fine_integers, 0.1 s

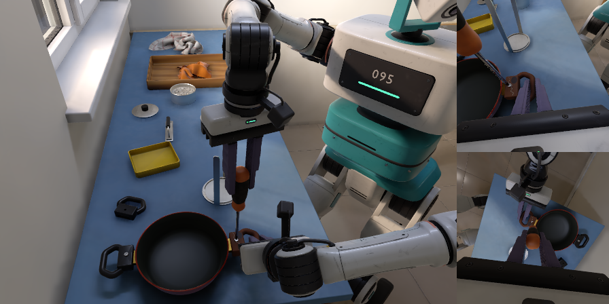R 546 -42 237, 1 0 -100, 95 -32 1, 28. L 503 -16 44, -37 -60 -71, -85 53 0, 13. Base. Camera 860 260 660, -53 -57 -63, -74 67 2
54555,-4182,23673,25524,18276,181,2837,50275,-1636,4402,11683,-21098,4896,1313,0,0,0

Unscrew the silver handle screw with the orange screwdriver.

54544,-4165,23690,29274,11295,153,1841,50271,-1632,4404,11688,-21101,4890,11,-3,-2,0
